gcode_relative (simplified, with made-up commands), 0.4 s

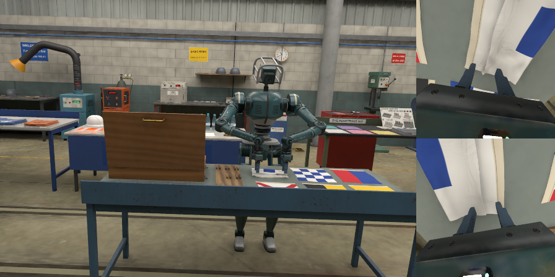R 435 -97 28, -1 0 -100, 100 2 -1, 44. L 439 93 31, 1 0 -100, -100 -1 -1, 44. Base. Camera 2496 -443 663, -98 0 -20, -1 100 3

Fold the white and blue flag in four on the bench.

T1 G91 G1 X-21.2 Y8.9 Z29.2 A1.4 B-0.2 C-9.8 S44.4
T2 G91 G1 X8.4 Y-8.7 Z28.6 A-1.8 B-0.3 C-9.5 S44.5
